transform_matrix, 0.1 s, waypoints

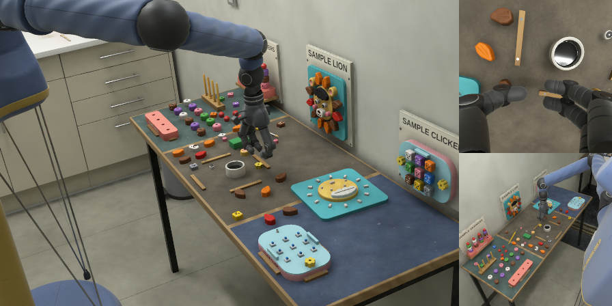R 552 -679 873, 0 0 -100, 25 97 0, 25, tips 0 -24 159, 15 22 159, -15 23 161. Base. Camera -620 -1880 1735, 59 67 -45, 71 -70 -11
matrix: -0.969 0.245 -0.005 0.552 0.245 0.969 -0.003 -0.679 0.004 -0.005 -1.000 0.873; gripper: 0.025; thumb: 0.000 -0.024 0.159; index: 0.015 0.022 0.159; middle: -0.015 0.023 0.161
base: 0.000 0.000 0.000

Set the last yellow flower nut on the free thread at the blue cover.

matrix: -0.997 0.072 -0.008 0.579 0.072 0.997 0.000 -0.641 0.008 -0.001 -1.000 0.861; gripper: 0.024
base: 0.000 0.000 -0.001
